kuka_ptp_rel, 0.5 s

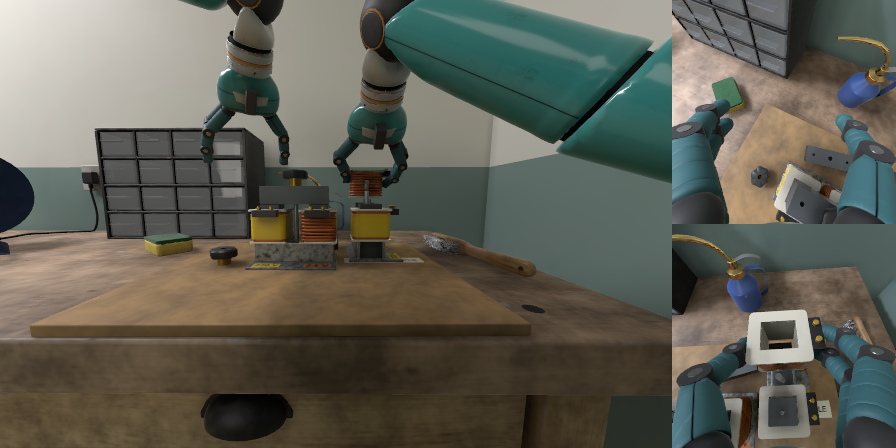R joints 98 9 -35 83 22 -91 132, 627 150 157, 71 29 -64, 37 -93 0, 64, tips 0 -42 145, 12 45 147, -12 32 146. L joints 152 84 -115 120 -107 93 15, 531 361 197, 48 53 -70, 73 -69 -2, 117, tips 0 68 146, 12 -66 147, -12 -66 147. Torso joints 407. Base. Camera 185 36 117, 92 38 -12, 38 -92 0

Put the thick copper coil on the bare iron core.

R: PTP_REL {A1 -1.75, A2 -0.45, A3 -1.27, A4 0.30, A5 -1.49, A6 0.88, A7 0.32}
R: GRIP(49.3)
L: GRIP(117.6)
